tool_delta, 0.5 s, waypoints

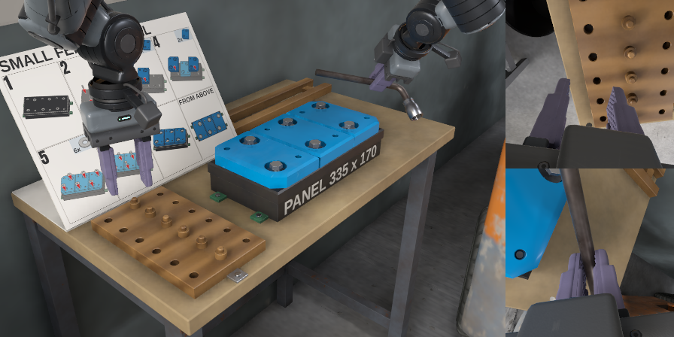R 247 385 1053, -25 75 61, 6 -62 79, 13. L -187 399 692, 0 100 0, 89 0 46, 40. Base. Camera 511, -1 48 88, 100 1 0

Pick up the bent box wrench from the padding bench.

R557480436476569457487 L499500499 B500500500
